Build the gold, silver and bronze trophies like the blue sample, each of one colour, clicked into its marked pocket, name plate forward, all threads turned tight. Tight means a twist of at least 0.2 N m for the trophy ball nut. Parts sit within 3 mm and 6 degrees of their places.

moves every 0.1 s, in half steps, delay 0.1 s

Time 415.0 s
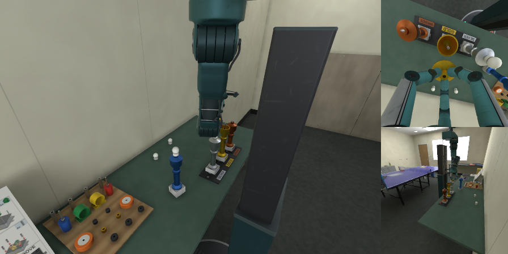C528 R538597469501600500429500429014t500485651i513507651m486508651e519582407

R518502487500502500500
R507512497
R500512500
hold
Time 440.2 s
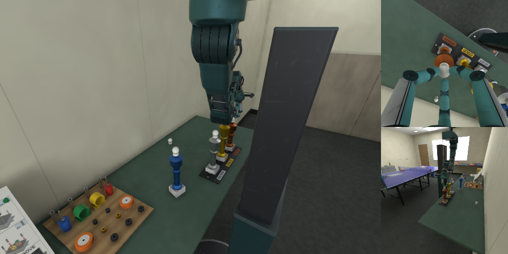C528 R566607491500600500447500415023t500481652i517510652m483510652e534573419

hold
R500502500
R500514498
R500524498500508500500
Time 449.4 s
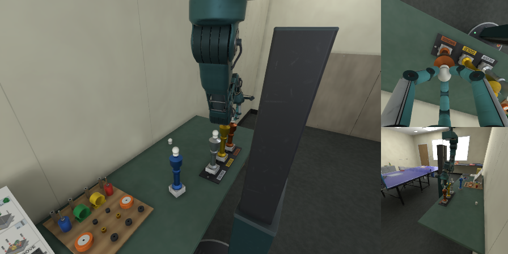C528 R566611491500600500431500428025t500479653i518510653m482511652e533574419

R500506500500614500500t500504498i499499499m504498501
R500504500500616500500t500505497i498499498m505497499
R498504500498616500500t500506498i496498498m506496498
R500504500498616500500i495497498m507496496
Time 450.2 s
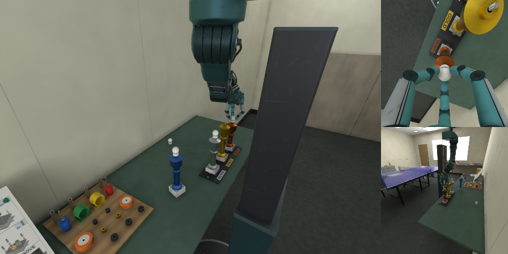C528 R566609492500600500417500556024t500480653i518510653m483510652e534556438

R499490496500416500500t500502500i496497500m501499499
R499498496500392500500t500501500m500500501
R500500498500388500500t500499500i499500499
R502500500500388500500t500499500i502501500m499501501
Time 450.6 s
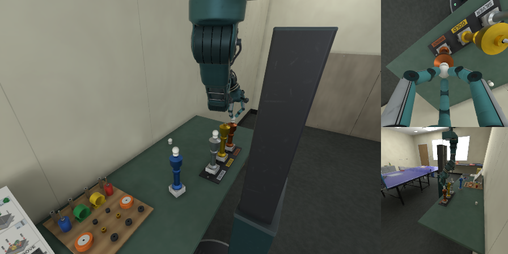C528 R565608491500600500400500500019t500481652i514508653m484509652e532564431

R502502500500388500500
R500500498500388500500i502501500
R500502498502396498500
R500514498502432498500i501501500
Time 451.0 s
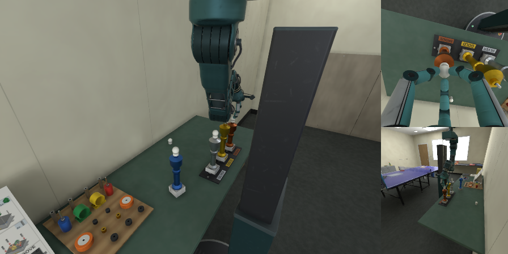C528 R566608492500600499430499428022t500480652i516509652m483510652e533572422

R500526498500480500500
R500520500500540502500
R500512500500586502500
R498508500500610500500m502499500
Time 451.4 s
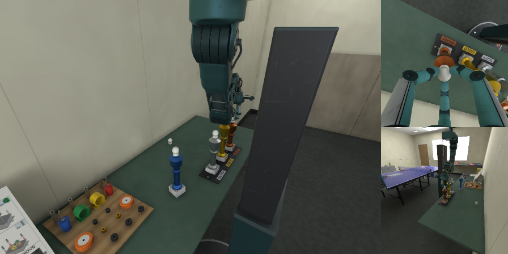C528 R566611491500600500431500428025t500479653i518510653m482511653e533573419

R498506500498616500500t500502500i498499500m504498500
R500504500498616500500t500503499m505497499
R500504500498616500500t500505499i496498499m506497499
R500504500498616500500i495497498m506496498
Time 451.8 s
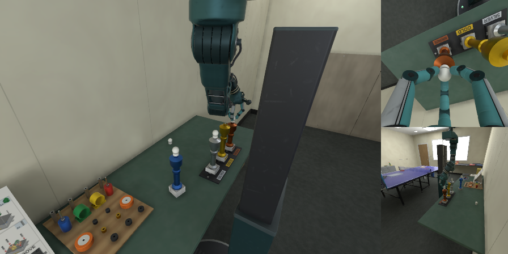C528 R566611492499600501400499500025t500479653i519511653m482510653e531567427

R500502500498608500500
R500490498496570497500t500501499i498499499m501500499
R500480498496522497500i497498499m501500498
R498480500498462500500t500502498i496498498m502499497
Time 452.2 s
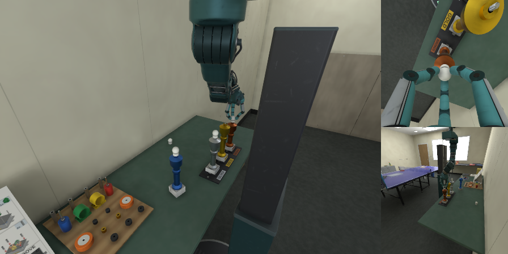C528 R566609492500600500417500556024t500480653i518510653m483510653e534556438

R498490498500414500500i496497497
R499496496500392500500t500500501m499500500
R501498496500388500500t500499501i501500500m499501501
R502500498500388500500i502501502m499501502
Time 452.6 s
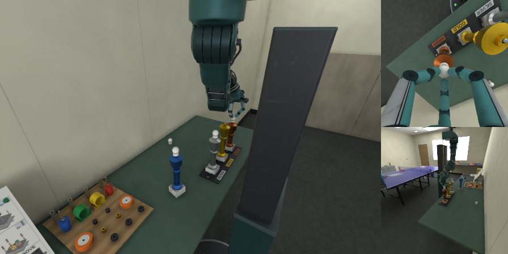C528 R565608491500600500400500500020t500481652i514508650m484509651e532564431

R502502500500388500500i503502502
R500502500500388500500
R500500498502396500500
R502498498502432498500
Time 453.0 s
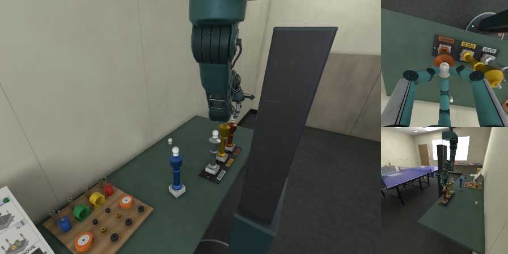C528 R565608492500600499431499428023t500480652i517510652m483510653e532572421

hold
R500500500500496500500
hold
R500504500
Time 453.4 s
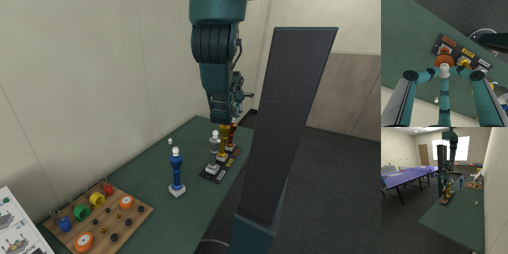C528 R566608491501600500447501415023t500480652i517510652m483510653e534573419

R500514500
R500524498500508500500
R498520498500544502500
R498512498500586502500m501499499
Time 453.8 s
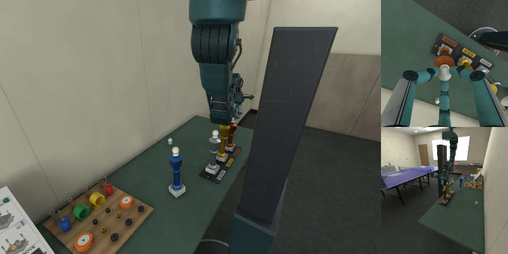C528 R566610492500600500442500418025t500480653i518510653m482511653e534574418

R498506500498608500500i498499500m503498499
R500506502498614500500t500503499m504498498
R500504502498614500500t500504499i497498500m505497498
R500504500498614500500t500505499i496498499m506497498
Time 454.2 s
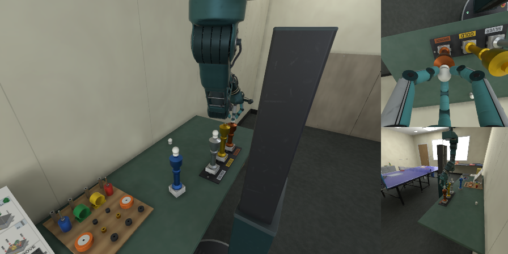C528 R566611492499600500402499480025t500479653i518511653m482510653e531570425

R500504500498614500500t500506499i495497498
R500502500498608498500
R500490500498570498500
R500480500498522500500t500501499i499499499m501499500
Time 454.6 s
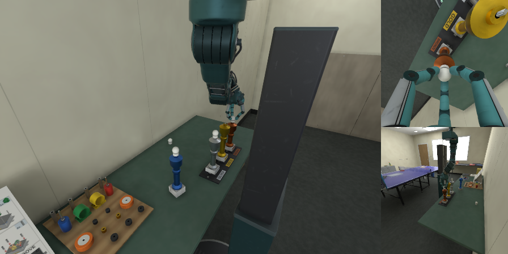C528 R566611491500600500415500553024t500480653i518510653m482510653e533558436

R500480500500460502500t500501498m502499499
R498488498500414500500t500500497i498499498
R499498496500392500500t500500499m499500500
R498500498500388500500t500499501i501500500
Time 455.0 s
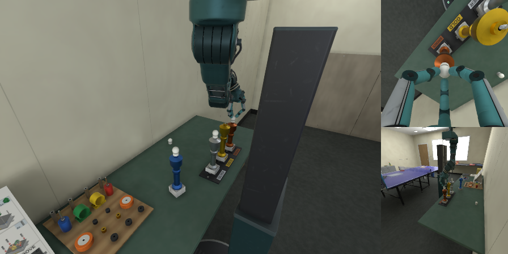C528 R566608492500600500402500521021t500481651i516509652m484509652e532561434

R500500500500388498500
R502500500500388498500
R502500498500388500500
R502502498500396500500i500500501
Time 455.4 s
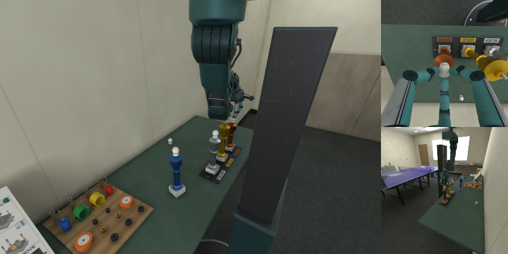C528 R565608492500600500418500443023t500480652i517510652m483510652e532571423

R500514498502432500500
R500526498502480500500
R500522498500540500500
R498512500498586500500t500501500
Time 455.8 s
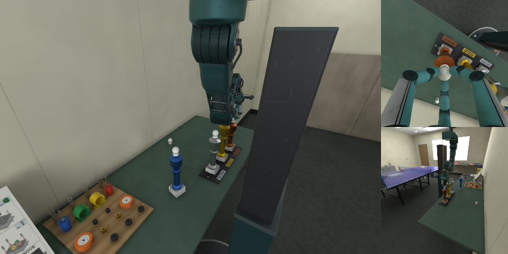C528 R566611491500600501443501418025t500480652i518510653m482510653e534574418

R498506500498610500500i499499499m502499500
R500506500498616500500t500503500i498499498m504498499
R500506500498616500500t500504500i497498498m505497499
R500504500498616500500t500505499i496498498m506497499
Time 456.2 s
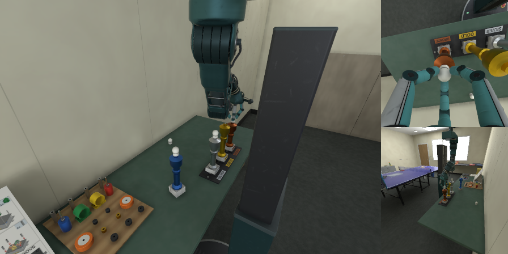C528 R566611492500600500402500480025t500479653i518511652m482511653e531570425

R500504500498614500500t500506498i495497498m507496498
R500502500498608500500
R500490500498570498500
R500478500498522498500
